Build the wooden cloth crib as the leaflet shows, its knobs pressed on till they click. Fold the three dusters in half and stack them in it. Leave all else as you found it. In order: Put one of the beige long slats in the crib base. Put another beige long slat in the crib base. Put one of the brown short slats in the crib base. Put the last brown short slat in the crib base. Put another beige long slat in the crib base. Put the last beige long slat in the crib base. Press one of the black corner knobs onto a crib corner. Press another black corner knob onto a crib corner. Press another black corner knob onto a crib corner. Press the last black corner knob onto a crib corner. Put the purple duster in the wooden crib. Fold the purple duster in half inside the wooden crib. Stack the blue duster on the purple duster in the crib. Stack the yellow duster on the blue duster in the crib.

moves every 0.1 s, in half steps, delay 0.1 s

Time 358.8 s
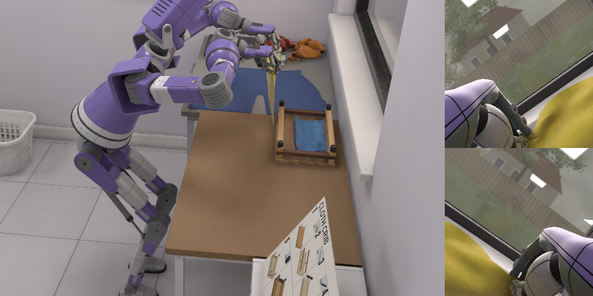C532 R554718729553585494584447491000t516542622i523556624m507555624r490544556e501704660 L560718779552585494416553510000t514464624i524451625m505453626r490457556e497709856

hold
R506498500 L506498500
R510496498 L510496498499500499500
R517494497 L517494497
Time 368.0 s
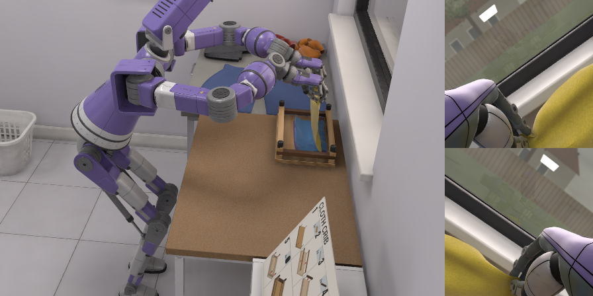C532 R596741720542590496590457490000t516542622i523556624m507555624r490544556e507719665 L606749770542590495410543510000t514464624i524451625m505453626r490457556e517723834

L497504500
hold
hold
hold
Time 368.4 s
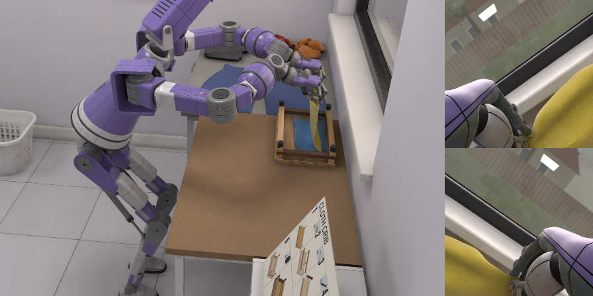C532 R596742720542591496590458489000t516542622i523556624m507555624r490544556e507720665 L606750769542591495410542510000t514464624i524451625m505453626r490457556e517723834

hold
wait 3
R497502500499500501500 L497504500
R493506502500500503500 L493506502500500503500
R490510502 L487510502
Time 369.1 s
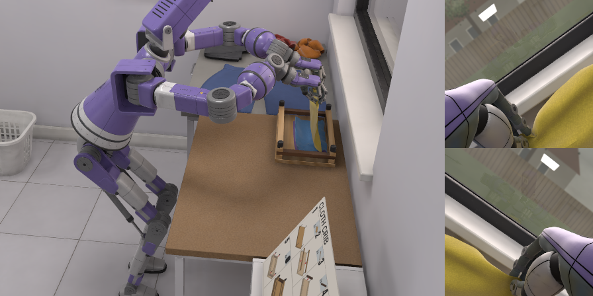C532 R595742720542591496590458490000t516542622i523556624m507555624r490544556e507720665 L605750769542591495410542510000t514464624i524451625m505453626r490457556e517723834

R486514500500500503500 L484514502500500503500
R483518500500500503500 L482520502502500504500
R479522502500500506500 L479522505502500504500
R475526503500500506500 L475524503500500506500
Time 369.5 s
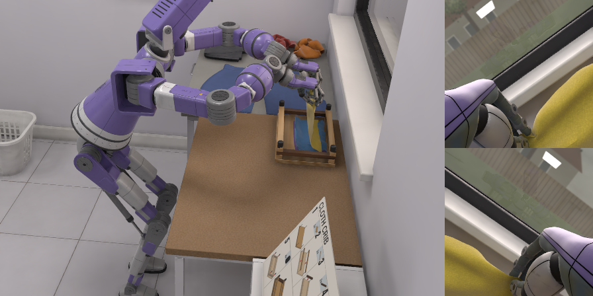C532 R592745721540592496591460490000t516542622i523556624m507555623r490544556e506721664 L602753770540592496409540510000t514464624i524451625m505453626r490457556e516724836

R472528503500500506500e496504490 L469528503500500506500e492502514
R470530502502500507500e494504489 L468530502502500507500
R470530502500500508500 L469530503502500507500
R472528503 L469528503500500506500
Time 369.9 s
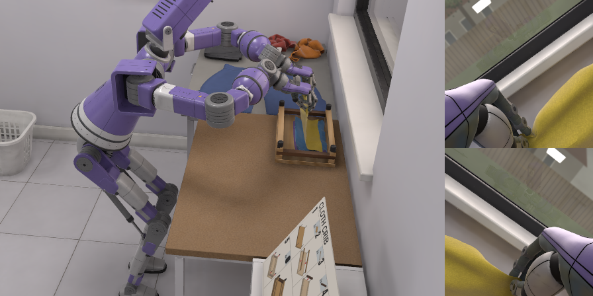C532 R586751721536593497593464489000t516542622i523556624m507555623r490544556e505722662 L596759771536593496407536510000t514464624i524451625m505453626r490457556e514725839

R472530503500500506500 L468532505502500507500
R472530503502500507500 L468532505502500507500
R472532503500500508500 L469532503500500508500
R472530503499500507500 L469530503499500507500
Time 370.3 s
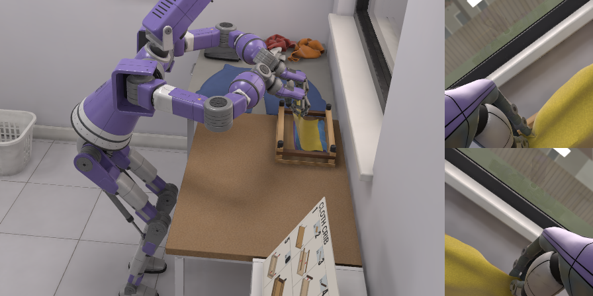C532 R580757722532595497594468489000t516542622i523556624m507555623r490544556e504725660 L589765771532595497406532510000t514464624i524451625m505453626r490457556e513728841

R470530502500500506500 L469530503500500506500
R473526502500500506500 L472526503500500506500
R476524502500500506500 L475526503502500507500
R482518502500500506500e499502499 L479520502
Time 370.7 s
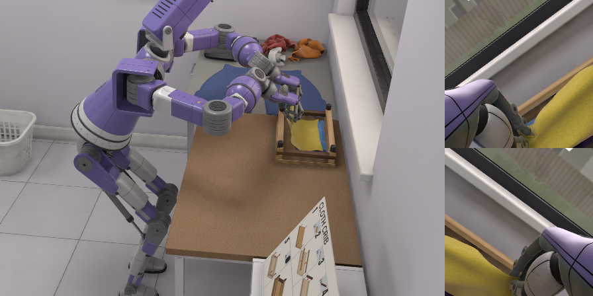C532 R575763722528596496595472489000t516542622i523556624m507555623r490544556e503728659 L583771772528596497405528510000t514464624i524451625m505453626r490457556e511730844

R484518502e499502499 L482518502502502504500
R489512503500500503500e500498500 L487512502
R492510503 L492510500
hold
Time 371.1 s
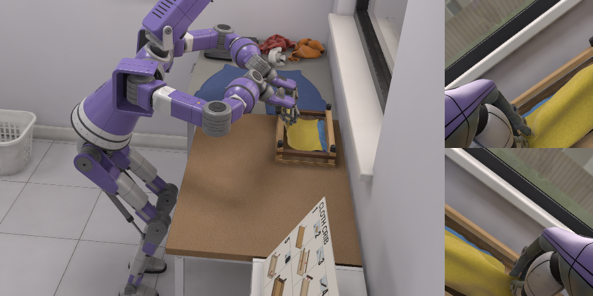C532 R571766723525597497596474489000t516542622i523556624m507555623r490544556e503728658 L579774772526597497404526511000t514464624i524451625m505453626r490457556e510731845

L499502501
hold
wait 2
R504500498 L503500500
R507502498 L506502500
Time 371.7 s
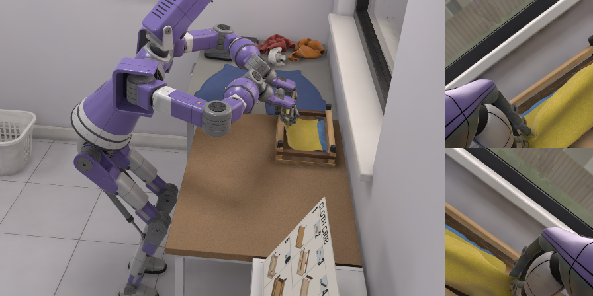C532 R571766723525597497596474489000t516542622i523556624m507555623r490544556e503728658 L579775773525597497404526511000t514464624i524451625m505453626r490457556e509731845

R513506498 L508502500
R517508497 L510504498
R523510497 L513504498
R527512498 L517506500499498499500
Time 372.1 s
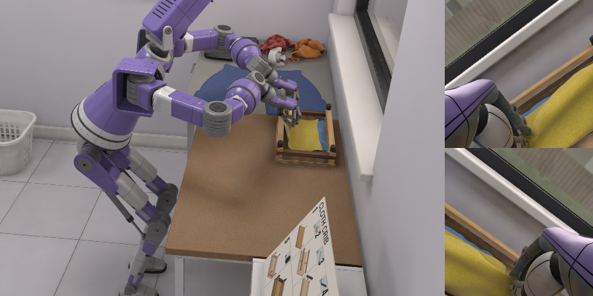C532 R574767723525597497596475489000t516542622i523556624m507555623r490544556e503729659 L581776772525597497404526511000t514464624i524451625m505453626r490457556e510732845

R532514498501500499500 L520506500
R534514496 L523506500500500497500e507500490
R537514496 L523506500e508498489
R537516496 L523508500e508498489
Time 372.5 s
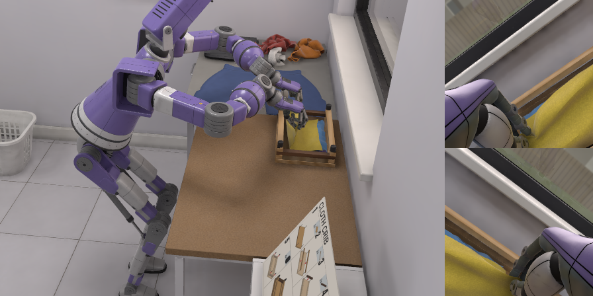C532 R581770722526597497596474489000t516542622i523556624m507555623r490544556e504730661 L585777772527596497404527511000t514464624i524451625m505453626r490457556e511732843

R537520496501502499500 L523510500500500497500
R535520498501500496500 L523508500498500496500
R534522496 L521510501500500494500
R532522495500500494500 L523510500500500494500
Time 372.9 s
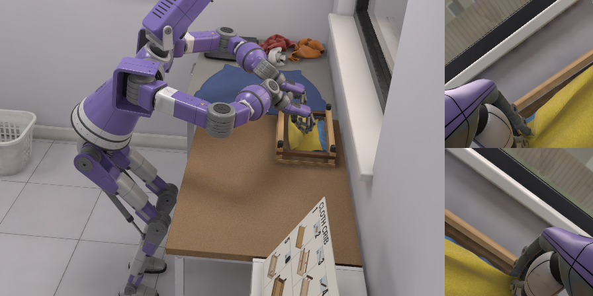C532 R588774722527596497596473489000t516542622i523556624m507555623r490544556e506733664 L590779772528596497405529510000t514464624i524451625m505453626r490457556e512733841

R532524498500500494500 L520512500500500494500
R531526499498500493500e506508514 L520512500498500496500
R528524499e506506514 L518510501498500496500
R523520500500500494500 L517508500500500494500
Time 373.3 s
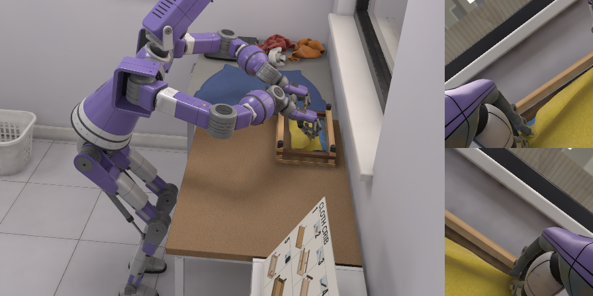C532 R595779721530595497595470489000t516542622i523556624m507555623r490544556e507735667 L594781772532595496406532510000t514464624i524451625m505453626r490457556e513735839

R518516498500500494500 L513506498500500494500
R516516498 L510508498498500496500
R511512500500500497500 L508506500500500497500
R508508500500500497500 L507504501500500497500
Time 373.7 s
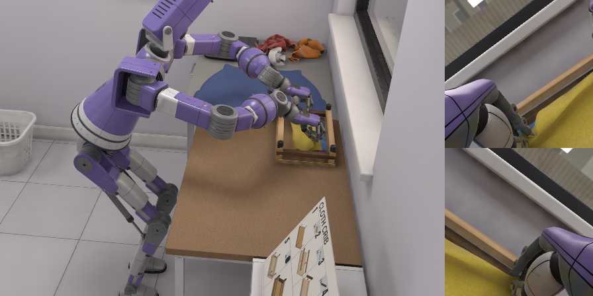C532 R599782721533594497594467489000t516542622i523556624m507555623r490544556e508737669 L597782772535594496407535510000t514464624i524451625m505453626r490457556e514736838

R503504500
hold
hold
hold
hold
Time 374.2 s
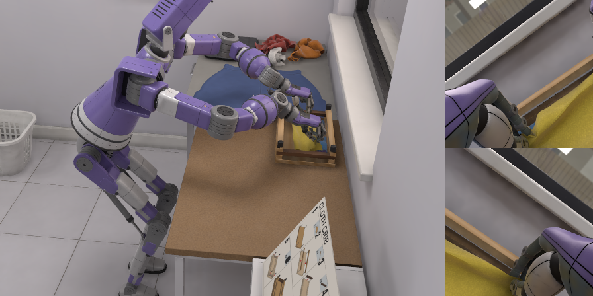C532 R599783721534594497593466489000t516542622i523556624m507555623r490544556e508738670 L597783772536593496407536510000t514464624i524451625m505453626r490457556e514737838

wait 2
R501500499499500499500
L503500500
R503502500500500497500 L506502500500500497500
R504502501500500494500 L507502498500500494500
R504502501500500494500 L508502500500500494500
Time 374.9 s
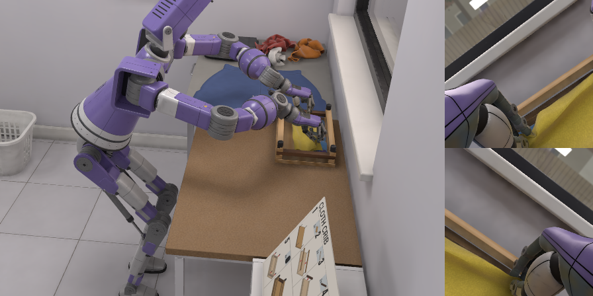C532 R600783721535593496593465489000t516542622i523556624m507555623r490544556e508738670 L598783772537593496408537510000t514464624i524451625m505453626r490457556e514737838

R504502501498500493500 L508500500500500494500
R506502500498500493500 L510502501500500494500
R506502500498500493500 L508502500498500493500
R506500500498500493500 L510502501498500493500
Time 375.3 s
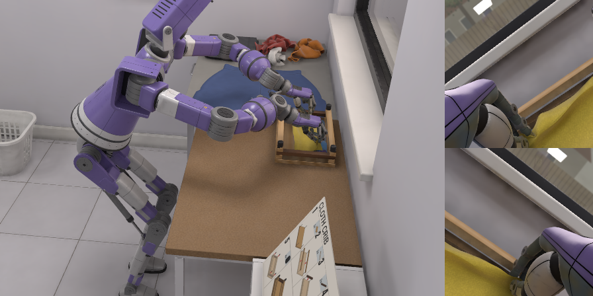C532 R601784721540592496591460490000t516542622i523556624m507555623r490544556e508740670 L600783772540591496409541510000t514464624i524451625m505453626r490457556e514739837

R506500500498500493500 L508502500500500494500
R506502500498500493500 L508504500500500494500
R506504500500500494500 L507508498500500494500
R503508500500500494500 L506512500
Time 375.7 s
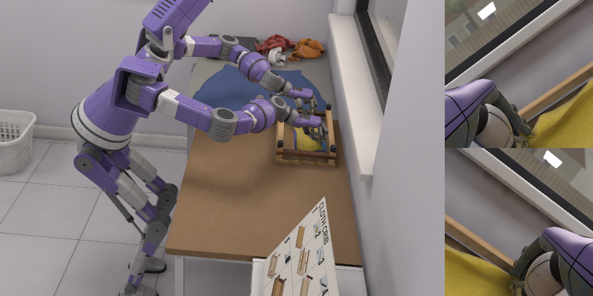C532 R602784721544590495589456490000t516542622i523556624m507555623r490544556e508741670 L602783772544590495411545510000t514464624i524451625m505453626r490457556e514740837

R503512500 L503514500500500497500e500502497
R501514499500500497500 L501512501
R501512499 L500512500499500499500
R500512500499500499500 L500512500499500499500
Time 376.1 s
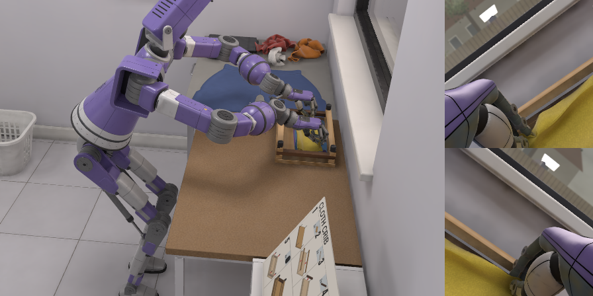C532 R603786721546588495588453490000t516542622i523556624m507555623r490544556e507743671 L603786772546589495412546510000t514464624i524451625m505453626r490457556e514741836

R500508500 L500508500
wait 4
Rt500505499i500496499m499498499r500499500 Lt503487496i498506498m500506496r500500501
R499498501t500498501i500501500m500503501r500498504 L500498500t502495498i499497500m501496498r500501504
R497498500t499490502i501506500m500507501r500499506 Lt501504500i500489500m501486500r500501505
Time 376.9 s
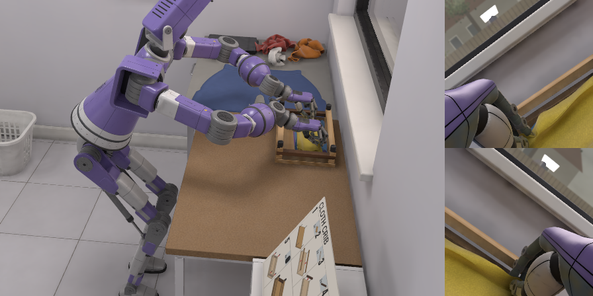C532 R603787721547588494588453490000t516542622i523556624m506555624r490543556e507744671 L603787772546588495412547510000t514464624i524451625m505453626r490457556e513742836

R497498500t499487502i500508501m500509502r500498508 L500496500t501508500i501485500m500483500r500503507
R497498500t499488502r500498507 Lt501510501i500484499m500485500r500502507
Rt500494501 L500496500t500506501i500491500m500493500r500501505
Li499497500
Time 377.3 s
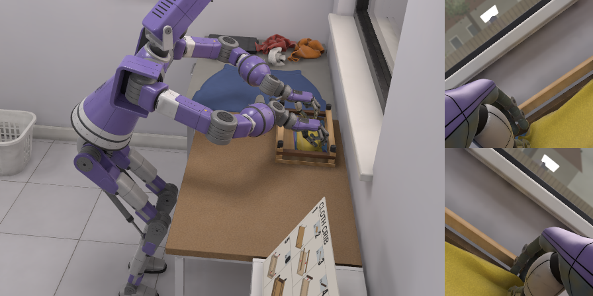C532 R602787721547588494588453490017t515531624i523563625m506564625r490541564e507744671 L603787772546588495412547510018t515470624i524437625m506436625r490460563e513742836

hold
Li500501500
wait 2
R499494501 L500496500
R499490501501500501500 L500490500501500501500
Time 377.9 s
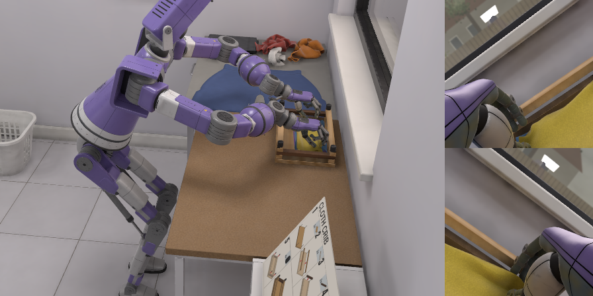C532 R602787721547588494588453490020t515529624i523564626m506565626r490540566e507744671 L603786772546588495412547510023t515472625i524434625m506434625r490460566e513742836

R500482500502500504500 L500482500502500504500
R499478499 L499478499500500506500
R499472499500500506500 L500472500500500506500
R497470500502500507500e504472496 L500470500502500507500
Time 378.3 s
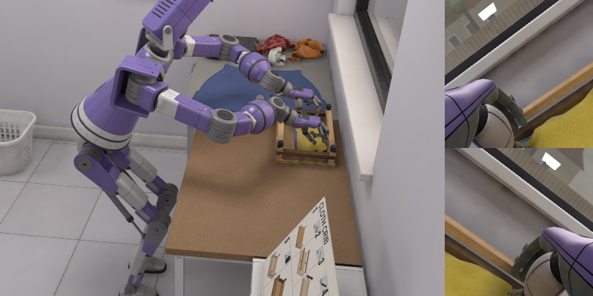C532 R602783721545589495589455490020t515529624i523564626m506565626r490540566e507742670 L603783772544590495411544510023t515472625i524434625m506434625r490460566e514740837

R494468500502500510500 L497470500502500510500
R492470500502500510500 L494472500502500510500
R489474500502500510500 L492474503502500510500
R486476500502500510500 L490478504500500511500
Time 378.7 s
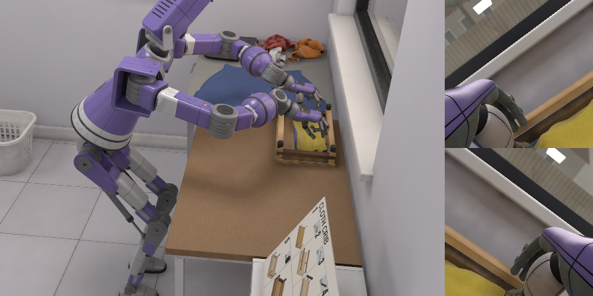C532 R600777721539592496591461489021t515529624i523564626m506565626r490540566e508737669 L602777772539592496408539510023t515472625i524434625m506434625r490460566e515735837

R483478500502500513500 L490478504502500513500
R482480502502500513500 L489482503502500513500e503476500
R483480500502500513500 L489480503502500513500e503474500
R483482500502500513500 L487482505502500513500e500476503
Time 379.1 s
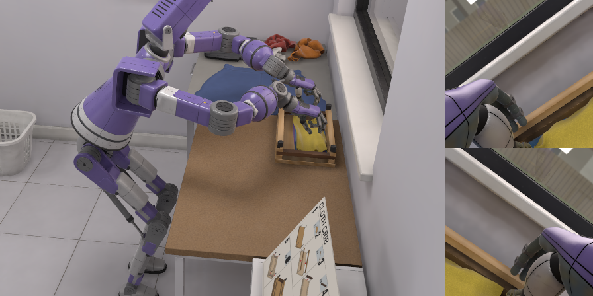C532 R597773721531595497594468489021t515529624i523564626m506565626r490540566e508733668 L599773773531595497405531511023t515472625i524434625m506434625r490460566e515731837

R483480500502500513500 L487480505502500513500
R482480502502500513500 L489480503500500511500
R480482500500500514500 L489482503500500511500
R483480500500500511500 L490480504502500513500
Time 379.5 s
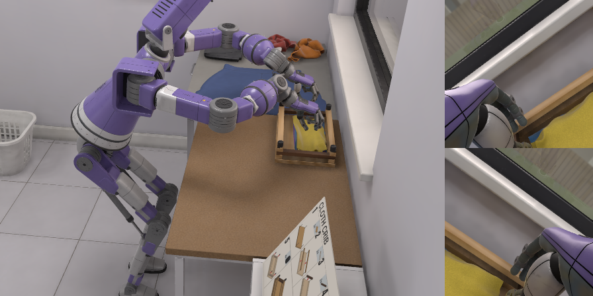C532 R593769721523597498597477489021t515529624i523564626m506565626r490540566e508730667 L596769773523597497403523511023t515472625i524434625m506434625r490460566e515727838

R486482500500500511500 L490482504503500511500
R487486502502500510500 L492486500500500508500
R490490502502500507500 L494490500500500506500
R494492500 L496492502502500504500
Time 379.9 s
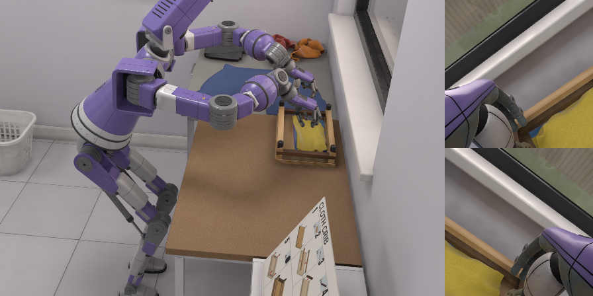C532 R589766722515599499598484489021t515529624i523564626m506565626r490540566e508727667 L594766774516599498402516511023t515472625i524434625m506434625r490460566e515724837

R496496499500500503500
hold
hold
hold
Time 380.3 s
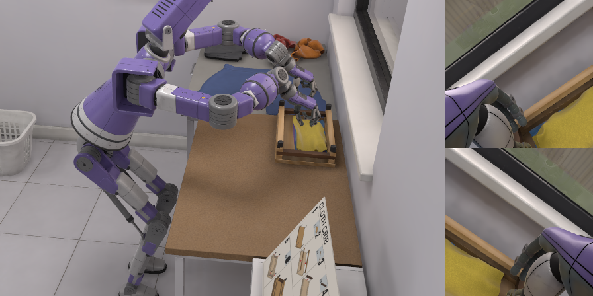C532 R588765721514599499598486489021t515529624i523564626m506565626r490540566e508726667 L594765774514599499402514511023t515472625i524434625m506434625r490460566e515723837

R501504501 L500504500499500501500
R503510503 L501510499
R504516504500500503500 L501516499500500503500
R503520506e503498506 L500522497
R503524506500500503500e506504511 L500526497502500504500
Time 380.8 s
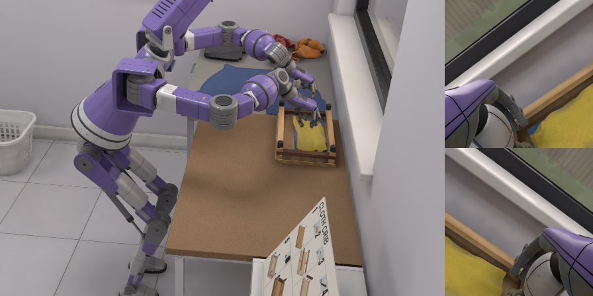C532 R589767722513599499599487489021t515529624i523564626m506565626r490540566e508727668 L594767774513599499401513511023t515472625i524434625m506434625r490460566e515724837

R504530507500500503500e504510510 L501530496500500506500
R507536510500500506500 L503534494500500506500
R507542510500500506500 L501544493500500506500
R509542511500500506500 L503542494500500506500e505510489
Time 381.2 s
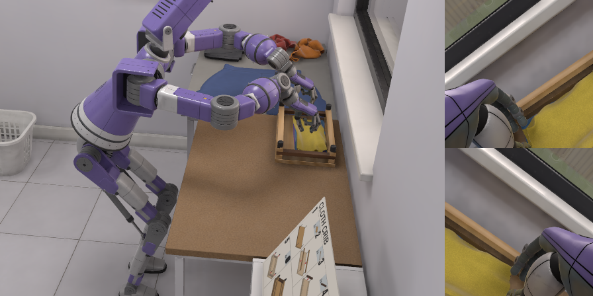C532 R590774724510600499599490489021t515529624i523564626m506565626r490540566e509729670 L594774773509600499401509511023t515472625i524434625m506434625r490460566e516727835

R507544510500500506500 L503542494500500506500
R506542511502500507500 L503540494500500506500
R506544508502500507500 L503544494500500506500
R506538508 L501538496
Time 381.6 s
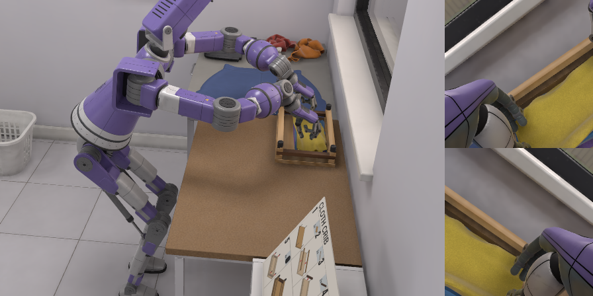C532 R591783726505600499599495489021t515529624i523564626m506565626r490540566e511733674 L594783772505600499401505511023t515472625i524434625m506434625r490460566e518729833

R502534504 L500534497500500503500
R500528503 L500528500
R500524500 L500522500
R500518500 L500518500
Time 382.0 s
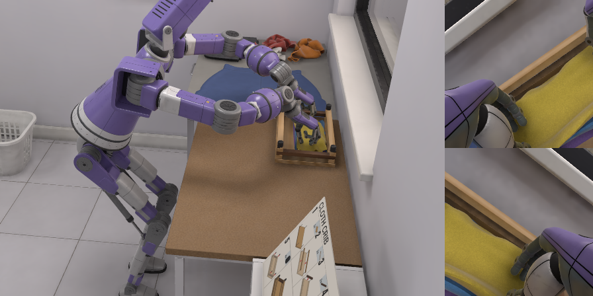C532 R592789727504600500599496489021t515529624i523564626m506565626r490540566e511736676 L594789771503600499401503511023t515472625i524434625m506434625r490460566e518733831

R501512499 L500512500
R501506499
hold
hold
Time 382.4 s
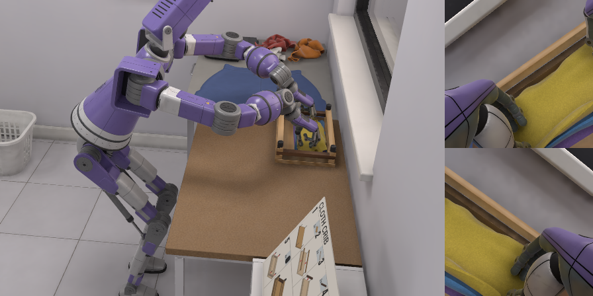C532 R592791727504600500599496489021t515529624i523564626m506565626r490540566e511738677 L594791771503600499401503511022t515471625i524434625m506434625r490460566e518734831

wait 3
Lt500501499
hold
R497500500 L499502501
R494500503 L499502501t500501500
R493500502 L496502502t500498500i500501500m500502500
R493502502 Lt500493499i499504499m500504499r500500498
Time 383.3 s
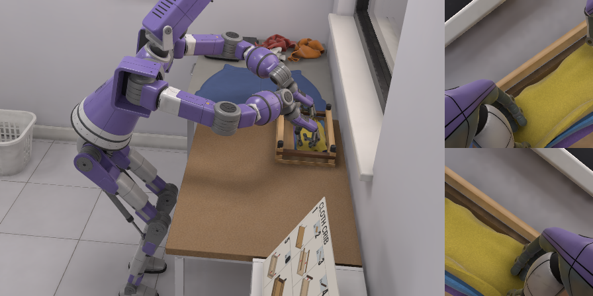C532 R591791727504600500599496489020t515529624i523564626m506565626r490540566e511738676 L594791772503600499401503511022t515471623i524434625m506434625r490460566e518734831

R493502502 L497502503t501488497i499506498m500506497r500500497
R493500504 Li499506499m500506498
R494500503 L497500503t500496499i500503500m500503499r500500497
R494500503 Lt499502501i500500501m500500501r500500497
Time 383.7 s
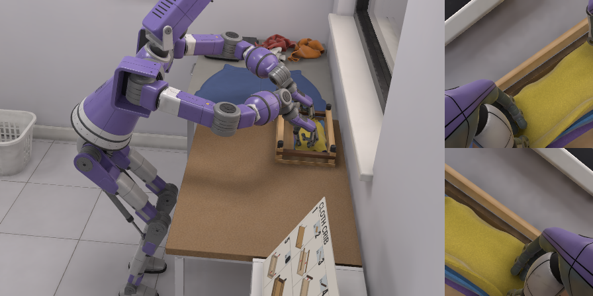C532 R590791727504600500599496489020t515529624i523564626m506565626r490540566e510738675 L593792772503600499401503511006t516461621i523440624m506440623r490460563e518734832

Lt499505502
L499500499r500499497
Lt500504501m500499501r500499499
Lt500503501i501499500r500499500
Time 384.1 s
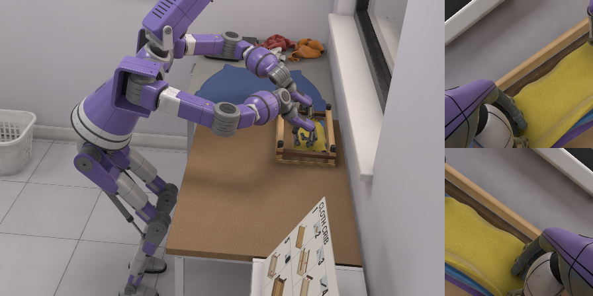C532 R589791728504600500599496489020t515529624i523564626m506565626r490540566e510738675 L593792772503600499401503511009t515464623i523440625m506440624r490460560e517734832

Lr500500502
Lt500502501r500500503
hold
L500498500t500502501r500500502
R500496500 L500494500r500501502
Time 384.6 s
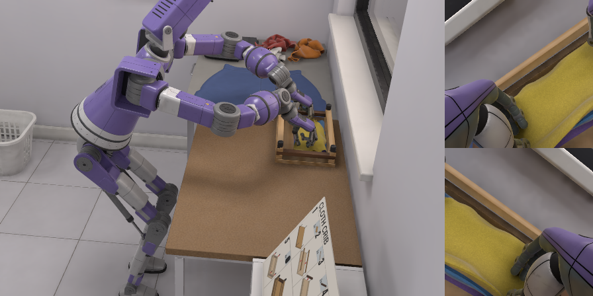C532 R589792727504600500599496489020t515529624i523564626m506565626r490540566e510738675 L593792772503600499401503511012t515467624i524439625m506439625r490459562e517734832

R500492500 L500488500
R500488500 L500480500500500497500
R499486499499500501500e503484500 L500474500t500503500i500497501m500496501r500500503e500482506
R500480500 L500468500500500497500i500496501m500495501r500500502
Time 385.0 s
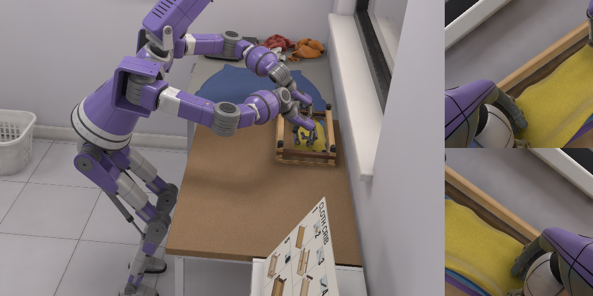C532 R589790728504600500599496489020t515529624i523564626m506565626r490540566e510738675 L593789772504600499401504511014t515468624i524439625m506439625r490460564e517734833

R500476500t500498500i500502500m500502500 L500462500
R499478504t500492500i500508500m500508500 L499458501500500497500t500507500i500493500m500493500
R500480506t500488500i500512500m500511500 L499460504t500512500i500488500m500489500
R500486511 L497464511500500497500t500516500i500484500m500484500
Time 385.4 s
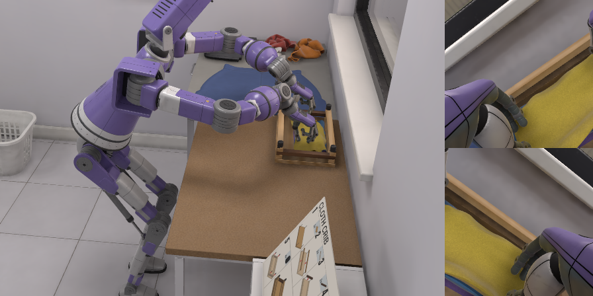C532 R589786728504600499599496489025t515527625i523566626m506567626r490540566e511735675 L593782772506600499401506511023t515472624i524434626m506434626r490460566e517730834

R499490516 L495468517t500515500i500485500m500485500
R499496521 L491476527
R499496524 L491476533
R499500524 L489478534m500499500
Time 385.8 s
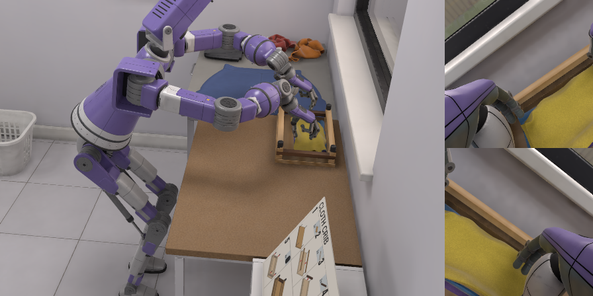C532 R589784731504600499599496489044t515517624i523576626m506576626r490540566e512734677 L592776776507600499401507511057t515489624i524417626m506416626r490460566e515727837

R499500524 L491478533
R498500526 L489480531
R498500526 L489478534e483484523
R498500526 L489478534
